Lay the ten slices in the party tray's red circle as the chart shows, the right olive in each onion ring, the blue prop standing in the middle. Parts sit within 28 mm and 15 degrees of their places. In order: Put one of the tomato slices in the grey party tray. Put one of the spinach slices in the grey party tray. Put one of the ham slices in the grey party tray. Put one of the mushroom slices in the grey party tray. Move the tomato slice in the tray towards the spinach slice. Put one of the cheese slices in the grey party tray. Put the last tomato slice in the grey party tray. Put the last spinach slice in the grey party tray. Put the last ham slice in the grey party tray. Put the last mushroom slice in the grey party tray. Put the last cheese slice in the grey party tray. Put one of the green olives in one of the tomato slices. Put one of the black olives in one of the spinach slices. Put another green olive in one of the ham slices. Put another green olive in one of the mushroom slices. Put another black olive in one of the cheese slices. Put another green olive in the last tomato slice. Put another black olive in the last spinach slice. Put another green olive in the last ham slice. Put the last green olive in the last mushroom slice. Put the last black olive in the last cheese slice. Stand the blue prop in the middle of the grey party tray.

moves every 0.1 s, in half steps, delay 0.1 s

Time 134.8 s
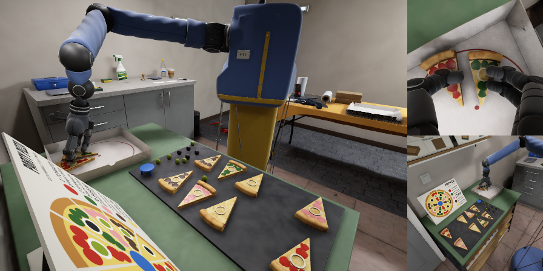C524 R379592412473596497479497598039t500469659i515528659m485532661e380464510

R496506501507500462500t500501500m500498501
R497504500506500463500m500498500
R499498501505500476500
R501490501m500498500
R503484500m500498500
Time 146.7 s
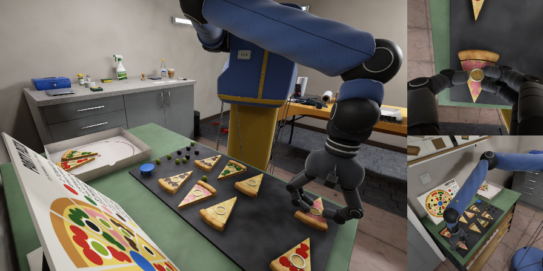C524 R574591345498600502423497564018t500480659i515521661m485521660e497464408

Rt500498499i500498499m500498499
Rt500500499i500497499m500497499
Rt500502498i500496498m500496499
Ri500497499m500497499
Rt500503499m500497499
hold
hold
Ri500496499
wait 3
R501498501
R501496501
R501488501
R500476503
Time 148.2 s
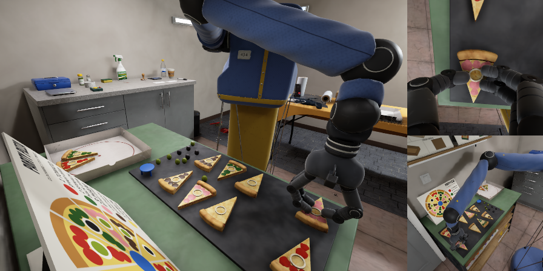C524 R574591345498600502423497564018t500479658i515519660m485519660e498464408

R494456506e496470504
R484442510t500504499m500496499
R456444521500504500500
R426456533500510500500
R401472541501516499500
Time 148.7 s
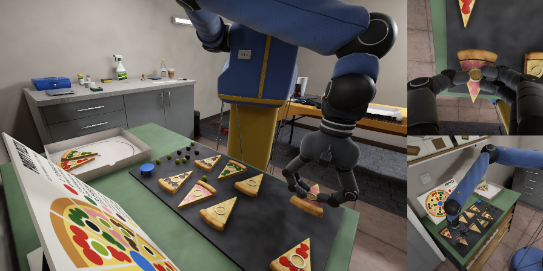C524 R565579349498600501426498567017t500479659i515519660m485518660e486454411

R388486548501520499500
R383496552503522500500
R385498551501524501500
R386498550501524501500e391500545
R386498550503522500500e396490551
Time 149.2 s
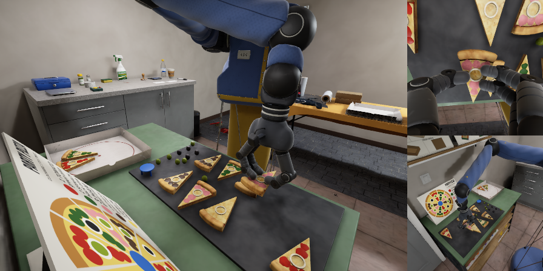C524 R537577360499600501439498579017t500479659i515519660m485518660e461453420

R386498550503522500500e413466554
R385498548501524501500i500497499e414468558
R383496550501524501500e410484563
R385498551501522499500e406502567
R386498550500522500500e409506570
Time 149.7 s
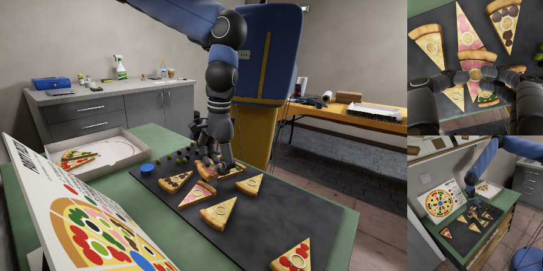C524 R506577374499600502457498590017t500479659i515518660m485518660e435447436

R385498548501524501500i500498499e414504573
R385498548501524501500
R386496550501522501500
R389496550501522501500
R388496548501522501500e431504584
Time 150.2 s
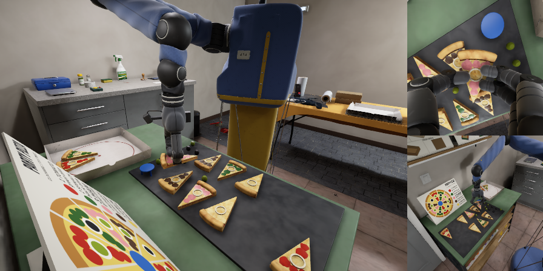C524 R475577387500600502477498597017t500479659i515519660m485518660e411448457

R385498548501522501500e434506587
R386496550500522500500e437512590
R385498551500524500500e441514591
R383498550501524501500e448510590
R385496548501522501500e454512587
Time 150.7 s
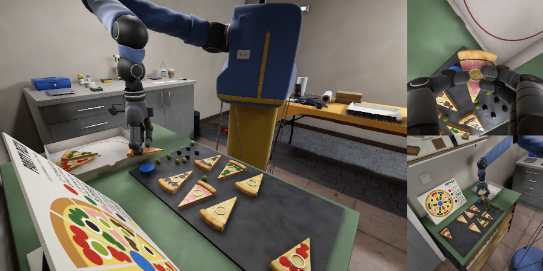C524 R444577400501600502498498600017t500479659i515519660m485518660e394450482

R388496548501522501500e458514586
R386496550500524503500e461514589
R386498550500524503500e467516583
R385496551501522501500e469518583
R385498551501522501500e474518579
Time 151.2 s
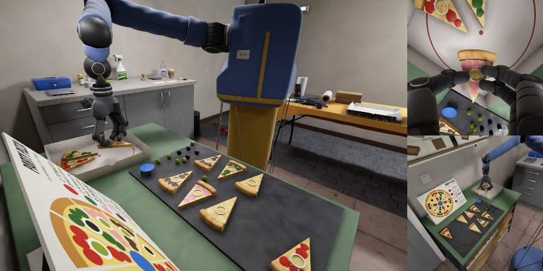C524 R413577414501600502519497598017t500479659i515519661m485518660e383453506

R386500550501522501500e479516570
R392500547500522503500e482522565
R403510541500524503500i500498500e484534555
R420522536501524501500
R447530523501518501500t500505498m500496498
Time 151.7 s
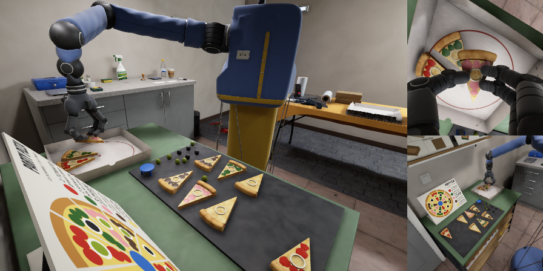C524 R385580426502600502539497592017t500479659i515519661m485518660e378458526

R473532512500512503500t500504498i500498499
R493518504
R501504501499502501500
hold
hold
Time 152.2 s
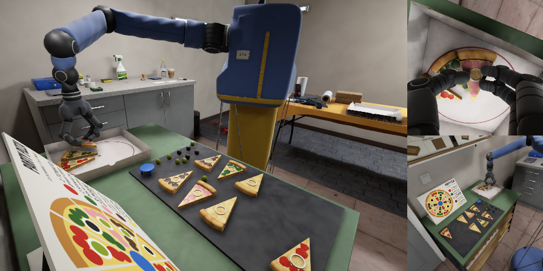C524 R379585428502600502546497589017t500479659i515519661m485518660e376462529

hold
hold
hold
R503494500
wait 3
R504506504
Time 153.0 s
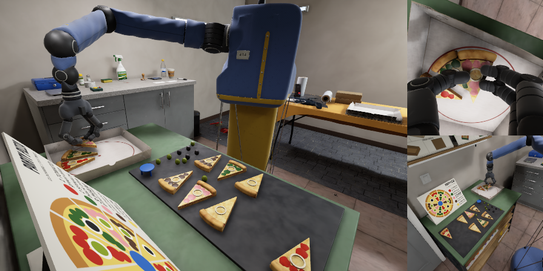C524 R379585428502600502546497589017t500479659i515519661m485518660e376462529

R504516507
R504524507
R503524503
R503520500
R501516501
